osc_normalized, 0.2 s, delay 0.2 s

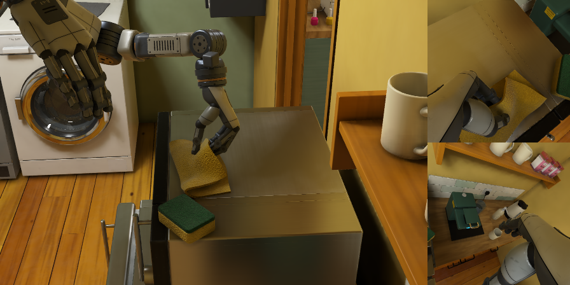R 436 43 327, 0 0 -100, 100 0 0, 96, tips 15 -12 123, 21 106 124, 4 106 125, -13 107 122, -28 104 102. L 372 361 48, -15 -63 -77, -75 -43 50, 1, tips 16 -33 124, 21 -49 125, 4 -49 125, -12 -47 122, -27 -49 109. Camera 1088 -380 700, -58 63 -52, 74 67 -2

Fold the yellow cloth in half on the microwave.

[0.000, 0.000, 0.000, 0.000, 0.000, 0.000, -1.00, 0.000, 0.000, 0.000, 0.000, 0.000, 0.000, 0.000, 0.000, 0.000, 0.000, 0.000, 0.000, 0.000, 0.000, 0.000, 0.001, -0.005, -0.019, 0.000, 0.001, -0.027, 1.00, 0.000, 0.000, 0.000, 0.000, 0.000, 0.000, 0.000, 0.000, 0.000, 0.000, 0.000, 0.000, 0.000, 0.000, 0.000]
